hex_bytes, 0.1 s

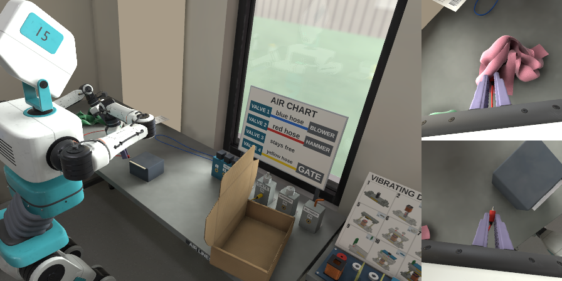R -352 814 1335, 24 97 1, 6 0 -100, 13. L -486 834 1647, 54 84 -2, -3 0 -100, 13. Base. Camera 1669, 4 47 88, 100 -8 0

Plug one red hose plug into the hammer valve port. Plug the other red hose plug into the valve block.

83580C73880480D7F4FFF7FB80879988182874EFFF800800800
